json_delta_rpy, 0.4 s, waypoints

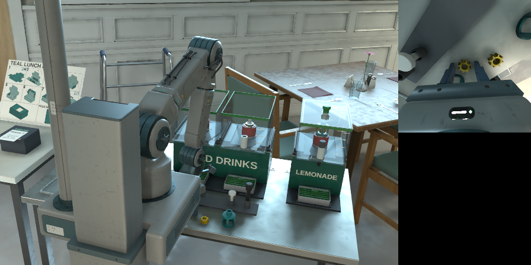R 363 -36 717, 0 0 -100, -57 -82 0, 45. Base. Camera -857 -427 1620, 87 26 -42, 30 -95 3

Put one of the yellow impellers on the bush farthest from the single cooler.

{"arm": {"position": {"x": 0.0, "y": 0.0, "z": -0.1}, "grip": 0.00}}
